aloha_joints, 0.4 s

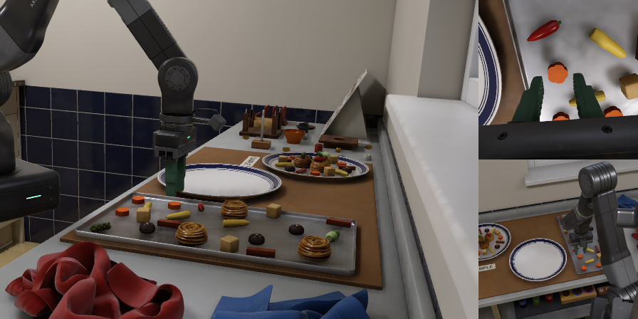R joints -40 40 102 0 37 17, 425 220 56, 0 -1 -100, 39 -92 1, 33. Torso joints 476. Base. Camera 1138 -518 356, -59 78 -22, 79 61 6
[-0.698, 0.707, 1.784, -0.008, 0.653, 0.301, 0.30, 0.476, 0.000, 0.000, 0.000]

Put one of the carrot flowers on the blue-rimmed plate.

[-0.698, 0.772, 1.789, -0.006, 0.580, 0.283, 0.26, 0.476, 0.000, 0.000, 0.000]
